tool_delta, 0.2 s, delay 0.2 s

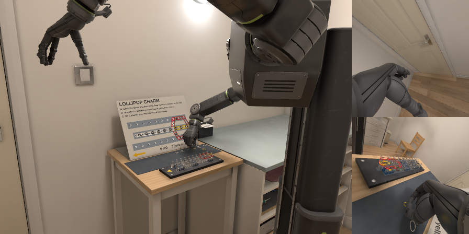R 92 440 1166, 6 100 -4, -54 0 -84, 0, tips 14 35 92, 16 44 93, 6 37 56, -8 33 51, -18 33 46. L -281 5 636, 0 100 0, 100 0 -8, 81, tips 13 10 103, 18 -89 104, 3 -89 105, -11 -90 102, -24 -88 86. Base. Camera 466, 0 23 97, 100 -1 0

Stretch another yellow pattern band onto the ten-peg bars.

R501500491500500500501t501508496i502492495m500501497r500501497l500501498 L500500500 B500500500
